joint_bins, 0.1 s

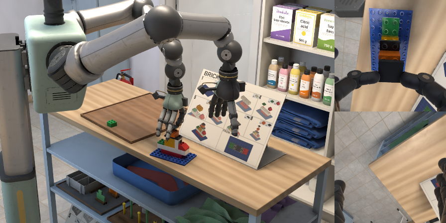R joints 132 40 -134 98 -71 29 51, 550 -303 1143, 0 0 -100, 0 100 0, 126, tips 0 -75 145, 23 74 147, 0 74 147, -23 74 147. L joints 102 12 -113 102 -68 7 38, 480 21 985, 1 0 -100, 77 64 1, 25, tips 0 22 129, 23 -78 145, 0 -21 130, -23 -83 143. Torso joints 822. Base. Camera -65 -1720 1835, 26 88 -39, 96 -28 1

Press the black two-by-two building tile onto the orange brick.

128 128 128 128 128 128 128 255 128 128 128 128 128 128 128 128 128 128 128 128 128 128 128 128 128 128 128 20 128 128 128 128 128 128 128 128 128 128 128 128 128 128 128 128
